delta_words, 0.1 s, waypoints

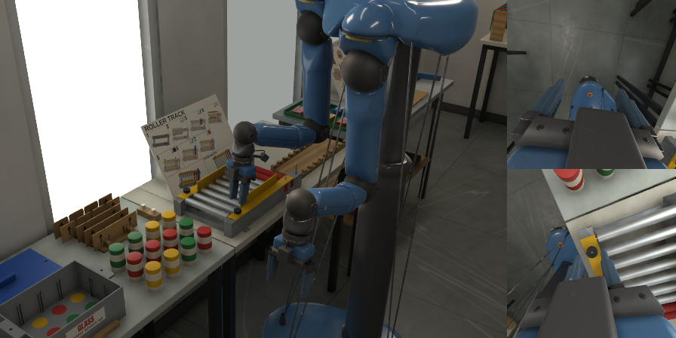R -36 954 1600, -9 99 -10, -71 0 71, 34. L 102 934 1142, -11 99 -13, -77 0 63, 94. Base. Camera 1081, 1 47 88, 100 -2 0

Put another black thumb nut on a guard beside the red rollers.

R down 1 tipaway 0 L right 0 B492485493
